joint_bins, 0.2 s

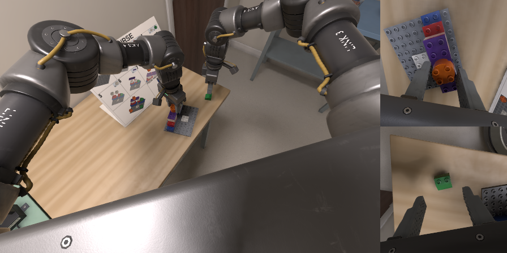R joints 93 22 -125 75 -57 11 84, 600 -254 87, 0 0 -100, -88 47 0, 56. L joints 88 -15 -117 61 -65 11 110, 530 -62 89, 0 0 -100, 86 50 0, 39. Torso joints 864. Camera 113 -18 681, 46 -13 -88, -27 -96 0

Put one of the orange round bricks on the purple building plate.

128 128 128 127 128 128 128 131 128 128 128 127 128 128 128 107 128
